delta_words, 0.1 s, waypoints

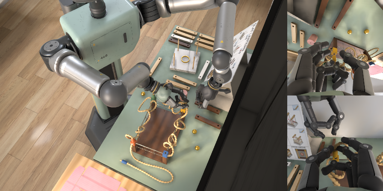R 120 1270 736, 86 41 -31, -34 -1 -94, 3, tips 0 -12 145, 23 24 146, 0 9 146, -23 -21 97. L 191 1265 735, -30 96 1, -5 -1 -100, 23, tips 0 21 144, 23 -25 146, 0 -20 147, -23 22 97. Base. Camera 1442, -5 85 52, 100 6 0

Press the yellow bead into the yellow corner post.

R left 1 up 1 tipaway 0 close 3t500502500i500500500m500495498r500500501 L left 1 up 1 tipaway 0 close 1t500500500i500501500m500500500r500500501 B500500500
